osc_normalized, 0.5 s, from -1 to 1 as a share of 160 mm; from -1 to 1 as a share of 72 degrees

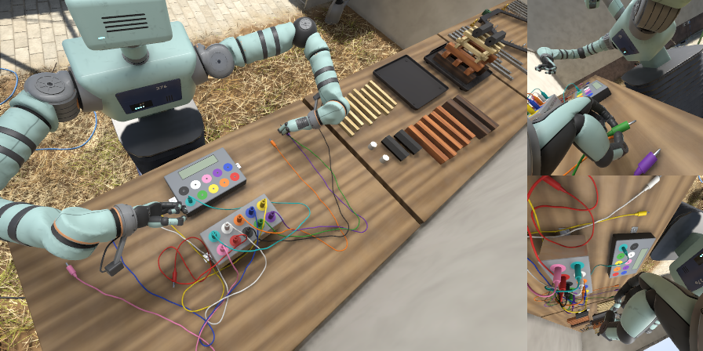R 582 -38 1031, 42 90 -10, -68 23 -69, 11, tips 14 23 90, 14 56 92, 5 36 62. L 372 386 867, -36 -15 -92, 0 99 -16, 1, tips 15 -29 90, 15 -48 91, 5 -37 55. Base. Camera 786 -38 1584, -35 33 -88, 47 87 14

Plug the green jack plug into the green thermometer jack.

[0.000, -0.002, 0.000, 0.000, 0.000, 0.000, 0.74, 0.000, 0.000, 0.000, 0.000, 0.000, 0.000, 0.000, 0.000, 0.000, 0.285, -0.706, 0.138, -0.179, -0.353, -0.229, 0.99, 0.009, -0.044, -0.032, 0.012, 0.039, -0.032, 0.000, -0.006, -0.011, 0.000, 0.000, 0.000]
